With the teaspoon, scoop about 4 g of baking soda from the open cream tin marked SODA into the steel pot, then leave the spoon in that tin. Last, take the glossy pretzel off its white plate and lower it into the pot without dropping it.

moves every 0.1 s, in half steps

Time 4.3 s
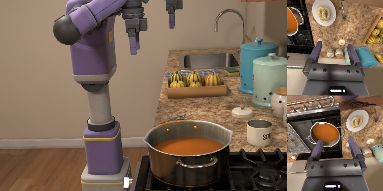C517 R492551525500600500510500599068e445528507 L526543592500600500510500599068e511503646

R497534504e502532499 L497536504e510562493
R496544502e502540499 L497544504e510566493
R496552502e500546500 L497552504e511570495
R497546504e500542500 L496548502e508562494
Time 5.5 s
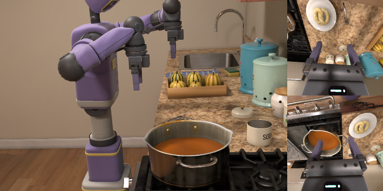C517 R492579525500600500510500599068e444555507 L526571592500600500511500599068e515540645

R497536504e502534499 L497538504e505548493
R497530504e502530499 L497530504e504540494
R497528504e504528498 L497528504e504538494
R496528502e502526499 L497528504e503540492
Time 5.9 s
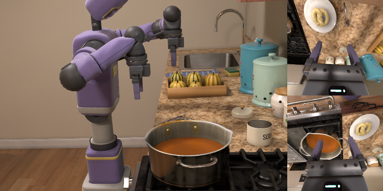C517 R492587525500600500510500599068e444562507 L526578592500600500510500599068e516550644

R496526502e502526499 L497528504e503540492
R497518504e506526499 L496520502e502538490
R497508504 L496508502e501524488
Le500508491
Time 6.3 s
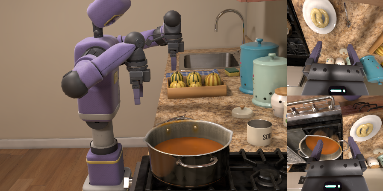C517 R492590525500600500510500599068e445568507 L526582592500600500511500599068e517557643

hold
hold
hold
R512498510501542497460 L494520510498494501460e503508510
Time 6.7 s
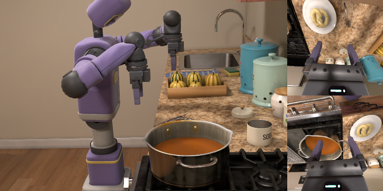C517 R492590525500600500515500599068e445568507 L526582593500600500510500600068e517557643

R524496517501584493460 L490540516499490503460e503514525
R529496519503598492460 L491546518499490503460e502510530
R528498520507600492466 L491544518499488503500e501504524
R527498523510600493500 L490544516499488503472e500504522
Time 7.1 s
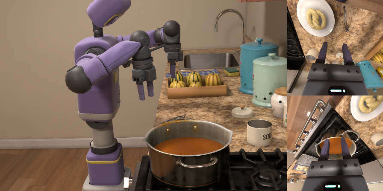C517 R499590529506600501577495563025e448564507 L524592596498600500501500600032e517559649

R527498523510600493500 L490544516498488505500e500508522
R527498523514600493500 L490542516498488505500e501516520
R526500525517600494500 L490544516499488503500
R523500529521598497500 L488544517499488503500
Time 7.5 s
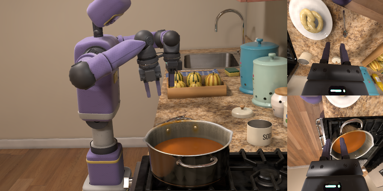C517 R505590533512599505599488492024e451561507 L523603599495600499492501600026e517562654

R523500529525598497500 L490544516499490503500
R524500531530600498500 L490544516499490503500
R523502533534600501500 L490544516499488503500
R521502534538598504500 L490542516499488503500
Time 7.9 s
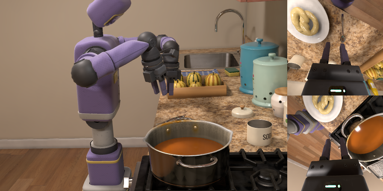C517 R511590540520597516566499425024e453560508 L521613602493600497483501599026e517568658

R520500537541596506500 L490542516499490503500
R521498539546594511500 L492540515499490503500
R519496539552590515500 L492540515499490503500
R520494541555588517500 L492540515499488503500
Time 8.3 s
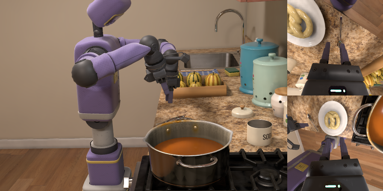C517 R516590548528590534501535406024e453560508 L520622605491600496475501597026e516574662

R519492542559584520500 L491538513499490503500
R519488542565580524500 L491538513499490503500
R519484539571576525500 L491536513499490503500
R520480537574572528500 L493534512499492503500
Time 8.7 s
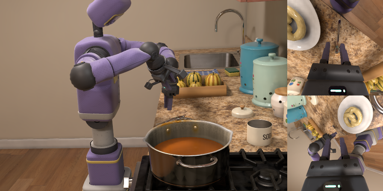C517 R521588556539574555445567450024e452562507 L518630607489599495468501595026e514579665

R521476534577566529500 L494536514499492503500
R521472530580562532500 L493536512499490503500
R523468524585558532500 L493532512501492502500
R525464514588554530500 L494518510501496502500
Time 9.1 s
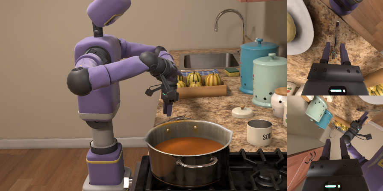C517 R527582561554545571422558523024e449566507 L517638609487599495462500593026e513583667

R524464504589550527500
R524466495589546527500 L498500501
R523470488587540526500
R520476490573530522500
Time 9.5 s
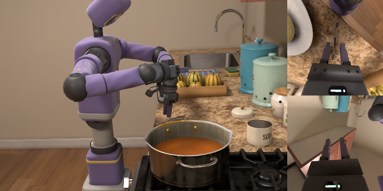C517 R533575560572511569431509571024e446570507 L517638609487599495462500593026e512583667

R515482495558522518500
R511486495550518515500
R508490498549516514500
R507492501547512515500
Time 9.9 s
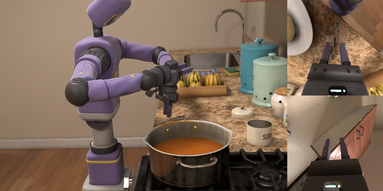C517 R537573559580494559442472576024e446574508 L517638609487599495462500593026e512583667

R509494505546510515500
R512496505547510515500
R520504513562514523500
R528514520581518534500
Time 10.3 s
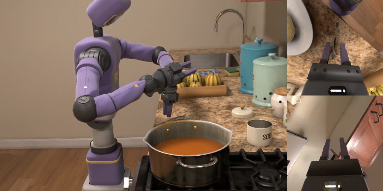C517 R541574560588484546456433560024e450590512 L517638609487599495462500593026e512583667

R531526527592520542500
R528536529591520544500
R515528522561514533500
R504512509524508513500
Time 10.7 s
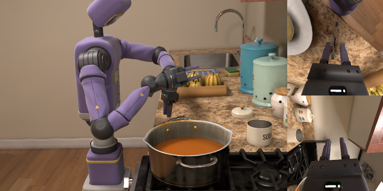C517 R547580565596489527483403519024e458615532 L517638610487599495462500593026e512583667

hold
R496498497500500500500
hold
hold
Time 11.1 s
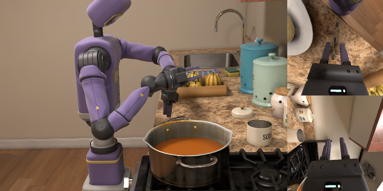C517 R547580565596489527484403518024e458616533 L517638609487599495462500593026e512583667

hold
hold
R496498502 L497498504
R495498503 L496498504
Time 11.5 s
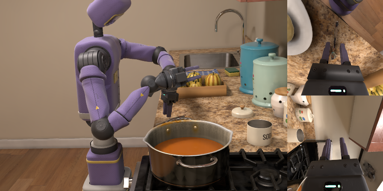C517 R547580565596489527484403518024e458616533 L517638610487599495462500593026e512583667

hold
hold
hold
L498512501
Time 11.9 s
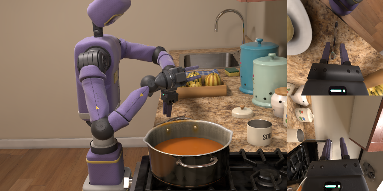C517 R546580565596489527484403518024e458616533 L517638610487599495462500593026e512583667

L496526502
L496530502500498500500
L496528502
L496518502
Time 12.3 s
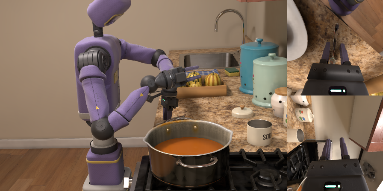C517 R546580565596489527484403518024e458616533 L517645610487599495461500592026e512587666

hold
hold
L498498501499500498497
hold
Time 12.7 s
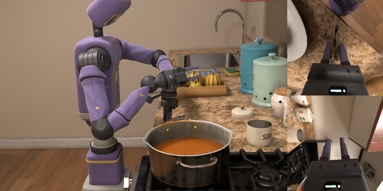C517 R546580565596489527484403518024e458616533 L517645610488599494461500592023e511587666

L498498501500500500497
hold
L498498501500500500497
hold
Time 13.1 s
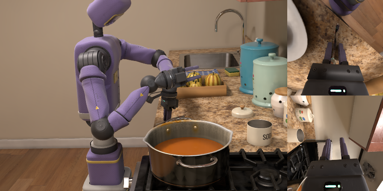C517 R546580565596489527484403518024e458616533 L517645610487599495461500592017e511587666

L496500502500500500497
hold
L497498504500500500497
L499498503
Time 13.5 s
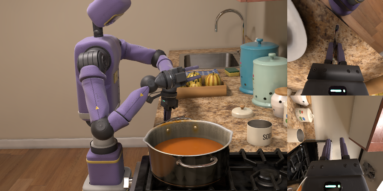C517 R546580565596489527484403518024e458616533 L517645610487599495461500592011e511587666

L498498501500500500497
hold
L498500501500500500497
hold
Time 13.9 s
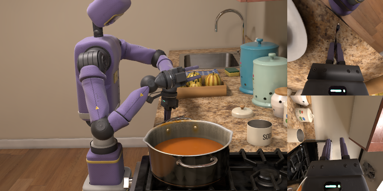C517 R546580565596489527483403518024e458616533 L517645610487599495461500592006e511587666

hold
hold
L498472501
R495502507498498501500 L502444499497502499500
R482522527496486511500 L517430494494504501500
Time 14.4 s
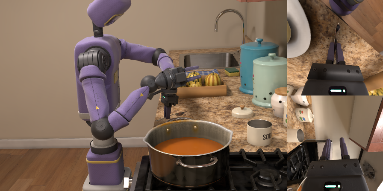C517 R546580565596489527484403519024e458616533 L517639609487599494462501593006e512584667

R468546547495474522500 L534426488491508504500
R463556556493470526500 L548422481486510507500
R462556559491468527500 L558422478483512506500
R462558559492466529500 L565426474480514505500
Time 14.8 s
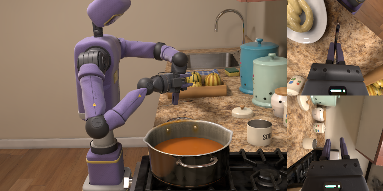C517 R539591576588507546497402521024e455611526 L527623605482597486468508595006e515577664

R460558560492466529500 L573432471479516506500
R458556559492468529500 L580442467476516505500
R459552553493470526500 L580454467476516505500
R474532533496480515500 L548474481483510502500
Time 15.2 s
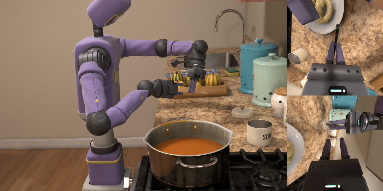C517 R531603588572527564511404527024e457606522 L545610598474592472479523595006e518572652

R488512512498492505500 L513490496
hold
hold
R497498504
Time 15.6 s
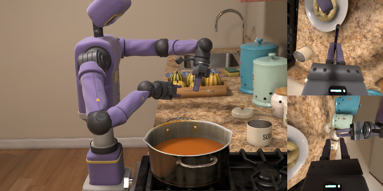C517 R530605590569529566512405528024e457606522 L547609597474592469481526595006e518572650

hold
R507502510
R521508525
R529510537
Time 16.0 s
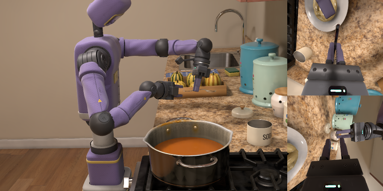C517 R533606592569529567513405528024e460608525 L547609597474592470481526595006e518572650

R530510539499502498500
R524508531
hold
R497500504
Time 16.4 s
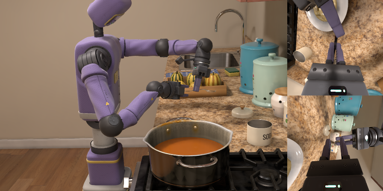C517 R538608598570528566512405528024e465612531 L547609598474592470481526595006e518572650

hold
hold
R499498503500500500476
hold
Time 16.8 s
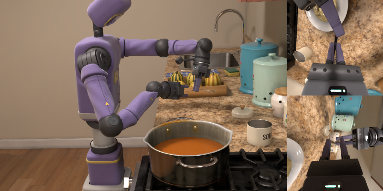C517 R538608598570528566512405528020e465612531 L547609597474592470481526595006e518572650

hold
hold
R496498502
hold
hold
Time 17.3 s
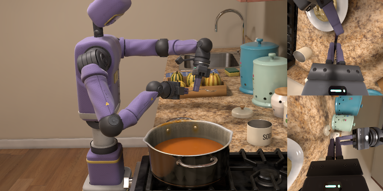C517 R538608598570529566512405528002e465612531 L547609597474592470481526595006e518572650

L496500502500500500520
hold
hold
hold
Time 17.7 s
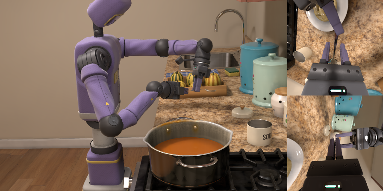C517 R538608598570528566512405528002e465612531 L547609597474592470481526595026e518572650

L497482508
L503454519499502498500
R512496492503508505500 L503446532499510494540
R539492474510524515500 L496462542499522485540
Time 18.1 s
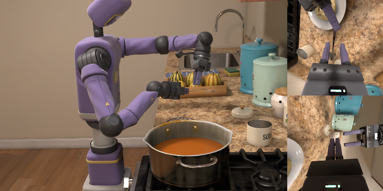C517 R539608597571529565515405527002e466613532 L548602601475592470484527595026e518568652

R558490465516534523500 L491478549498532479540
R566490461517538525500 L486488554497536475529e492490555
R565488459517540525500 L484490553497538475500e489492555
R562488458515540526500 L485490550498540474500
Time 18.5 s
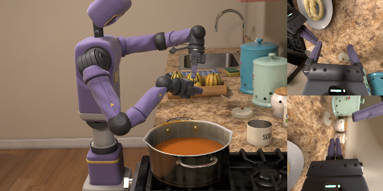C517 R553606588580536548537407508002e473614539 L546598612485595473514529595068e516566665

R561490456517540525500 L484490548498542474500
R561490456517540525500e553480532 L484488548500542473500
R561488456517540525500e557472530 L486488549503540474500
R561488456517540525500 L485488552504540476500
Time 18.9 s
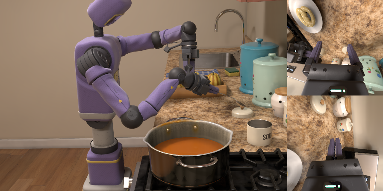C517 R568604579583547530554417483002e484611545 L544596622497597476548523585068e511566676

R561490456517540525500 L485488552504542476500
R558488456516540523500 L485488550505542475500
R557488456514540524500 L485486547505540475500
R557488456517540525500 L486482545505540475500
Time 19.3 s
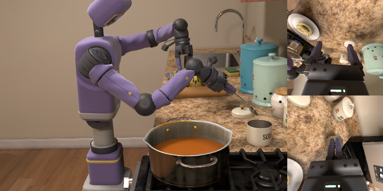C517 R582603569578561513560432457002e496601552 L541593633509597478574508566068e504566686

R542490468513530518500 L489486532505532482500
R516494483504514509500 L494494514503516492500
R499496494501504502500
L496498497
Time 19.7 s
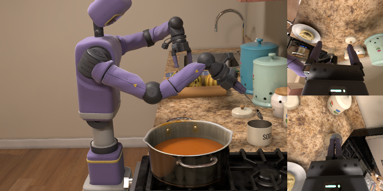C517 R587602566574567506559441445002e502594555 L540592638514597478584500555068e501565690

hold
hold
hold
R494498496 L496498496
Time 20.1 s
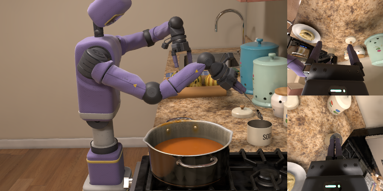C517 R587602565574567506559441445002e501594555 L540592638514597478584500555068e501565690

hold
hold
hold
hold
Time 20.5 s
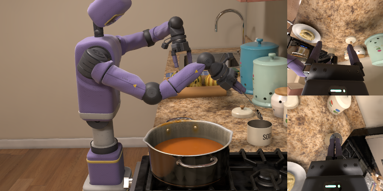C517 R587602565574567506559441445002e501594555 L540591638514597478584500555068e501565690

R498528501508500507500
R500556500514500515500
R502562499517500516500
R501554497517500516500
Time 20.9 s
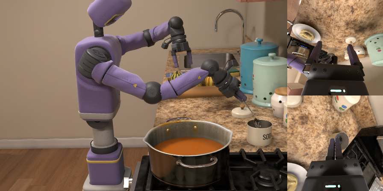C517 R588612565568573512563451440002e502594556 L540591638514597478584500555068e501565690

R503538492514500515500
R504524489509500509500
R498518492495498494500
R491518495482494482500
